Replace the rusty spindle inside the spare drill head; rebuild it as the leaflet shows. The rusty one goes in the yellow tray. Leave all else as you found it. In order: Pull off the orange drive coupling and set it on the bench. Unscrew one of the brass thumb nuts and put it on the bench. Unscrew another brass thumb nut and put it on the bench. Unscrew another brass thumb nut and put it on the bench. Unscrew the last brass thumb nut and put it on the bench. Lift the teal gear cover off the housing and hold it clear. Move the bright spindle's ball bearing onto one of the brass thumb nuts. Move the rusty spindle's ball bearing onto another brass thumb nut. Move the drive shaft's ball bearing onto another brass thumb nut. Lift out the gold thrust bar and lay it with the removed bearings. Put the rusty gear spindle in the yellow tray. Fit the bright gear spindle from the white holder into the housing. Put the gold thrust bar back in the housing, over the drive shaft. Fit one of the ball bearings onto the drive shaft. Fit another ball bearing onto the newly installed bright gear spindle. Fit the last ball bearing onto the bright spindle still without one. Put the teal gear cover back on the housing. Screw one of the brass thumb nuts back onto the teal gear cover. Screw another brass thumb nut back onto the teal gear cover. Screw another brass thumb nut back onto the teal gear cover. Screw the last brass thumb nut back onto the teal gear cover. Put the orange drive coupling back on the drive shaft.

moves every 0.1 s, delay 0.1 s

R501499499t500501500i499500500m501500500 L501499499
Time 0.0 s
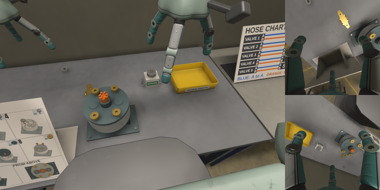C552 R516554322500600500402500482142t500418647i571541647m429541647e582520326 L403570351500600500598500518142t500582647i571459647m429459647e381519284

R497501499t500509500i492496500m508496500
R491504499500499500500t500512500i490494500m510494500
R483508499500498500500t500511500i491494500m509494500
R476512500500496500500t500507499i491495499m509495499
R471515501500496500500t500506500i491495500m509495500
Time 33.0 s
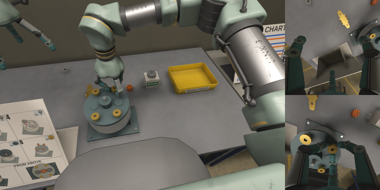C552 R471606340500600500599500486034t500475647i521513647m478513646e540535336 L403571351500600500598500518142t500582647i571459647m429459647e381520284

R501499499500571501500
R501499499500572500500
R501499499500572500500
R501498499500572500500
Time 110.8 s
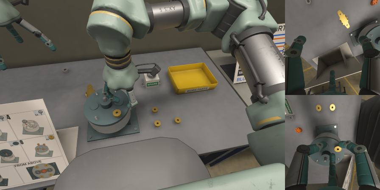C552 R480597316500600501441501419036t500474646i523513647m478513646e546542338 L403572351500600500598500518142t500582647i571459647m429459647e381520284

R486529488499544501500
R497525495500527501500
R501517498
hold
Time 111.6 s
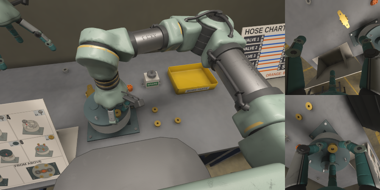C552 R476606314500600501415500448036t500474646i523513647m478513646e541552339 L403572351500600500598500518142t500582647i571459647m429459647e381520284

R501499499500499500500t500502501i496498500m502499501
R501499499500497500500t500504501i495497500m503498501
R501499499500492500500t500505500i495497499m504498500
R501499499500486500500t500506500i495497500m505497500
R501498499500473500500t500503499i497498499m503498499
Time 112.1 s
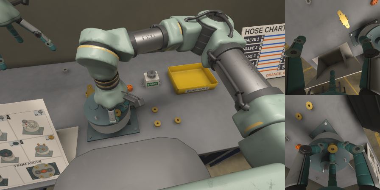C552 R476606313500600501417500444027t500479647i519511647m481511647e541551339 L403572351500600500598500518142t500582647i571459647m429459647e381520284

R501498499500460500500t500507497i491494496m509495496
R501498500500445500500t500511494i485490491m514492492
R501498500500435500500t500512494
R501498500500429500500t500511495
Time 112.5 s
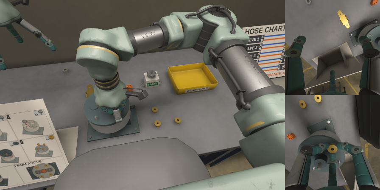C552 R476606313500600500450500413022t500481646i516511646m484509646e541547338 L403572351500600500598500518142t500582647i571459647m429459647e381520284

R501498500500426500500t500512495i485489491m514492493
R501498500500425500500t500513494i483487490m516490491
R501498500500425500500t500515493i481486488m518489489
R501498500500425500500
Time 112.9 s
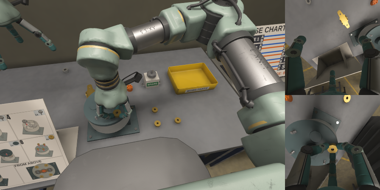C552 R476606313500600500528500404021t500482646i516511646m485509645e541540338 L403572351500600500598500518142t500582647i571459647m429459647e381520284

R501497500500425500500
R501497500500424500500i482485488
R501497500500424500500
R501498499500424501500
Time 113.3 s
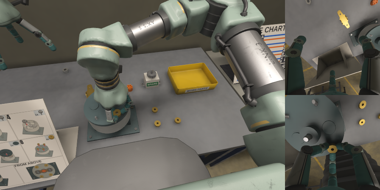C552 R476606313500600500590500456021t500482646i515511646m484509645e541534336 L403572351500600500598500518142t500582647i571459647m429459647e381520284

R501498499500425501500
R501498499500425500500
R501497499501425500500
R500497499501424500500
